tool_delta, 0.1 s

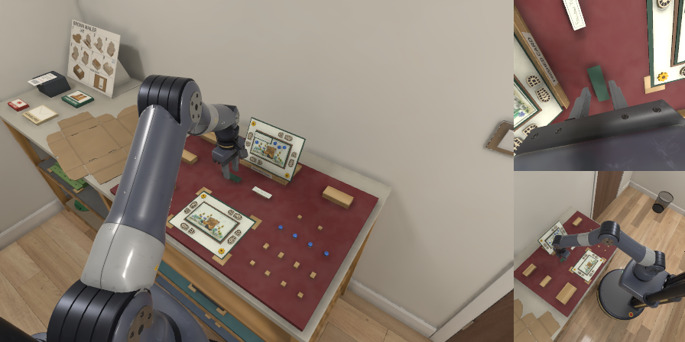R -97 710 743, 0 100 0, -59 0 -81, 36. Base. Camera 764, -1 69 72, 100 1 0

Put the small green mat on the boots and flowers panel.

R501500509 B500500500
